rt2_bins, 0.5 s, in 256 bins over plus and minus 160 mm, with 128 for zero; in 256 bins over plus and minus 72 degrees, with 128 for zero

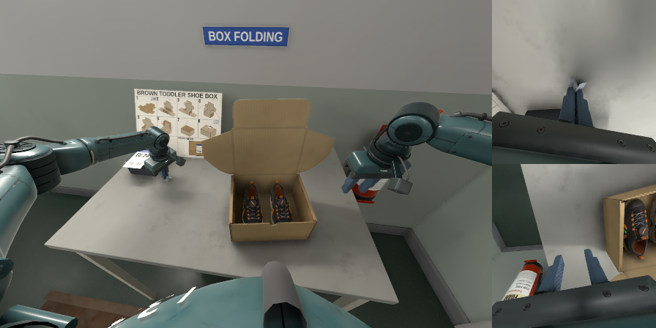R 458 -232 174, 14 3 -99, -17 98 1, 36. L 567 428 16, 9 24 -97, -93 36 0, 2. Base. Head 9 41. Camera 112 12 527, 74 11 -66, 15 -99 0

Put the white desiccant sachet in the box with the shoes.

0 128 128 128 128 128 128 172 125 118 183 128 128 128 245 128 128 128 128 128
